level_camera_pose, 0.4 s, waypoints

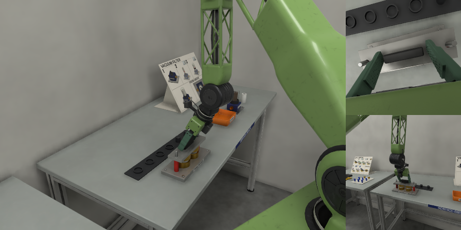R 54 516 889, -38 89 24, 53 0 85, 86. Camera 611, 0 41 91, 100 0 0
R514629472462589524553500585086

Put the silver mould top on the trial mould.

R514623472463590523552500585085
